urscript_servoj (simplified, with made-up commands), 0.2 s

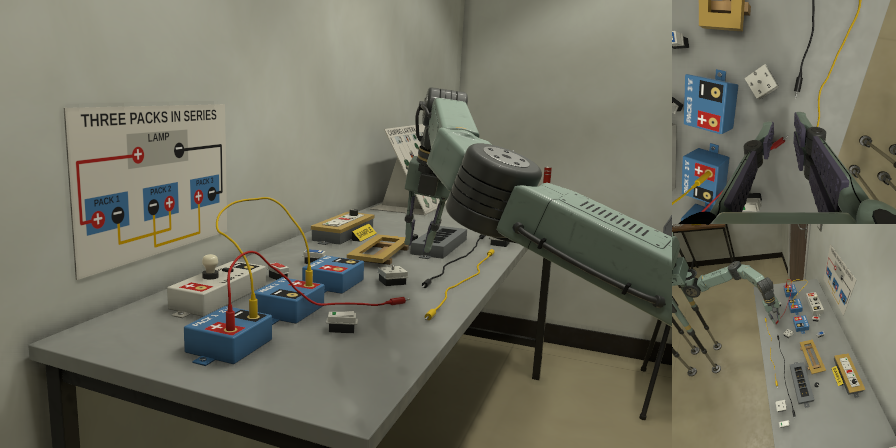R joints 2 109 85 64 82 93 11, 764 -387 116, 17 -10 -98, -97 -20 -15, 25. Torso joints 531. Base. Camera 404 722 388, 43 -88 -21, -90 -44 2
servoj([0.0411, 1.9049, 1.4873, 1.1154, 1.4257, 1.6309, 0.1946])
rq_move(201)
set_torso([0.531])
set_base([0.000, 0.000, 0.0000])

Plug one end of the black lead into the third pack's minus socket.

servoj([0.1651, 1.8805, 1.5551, 1.0004, 1.4647, 1.6632, 0.3537])
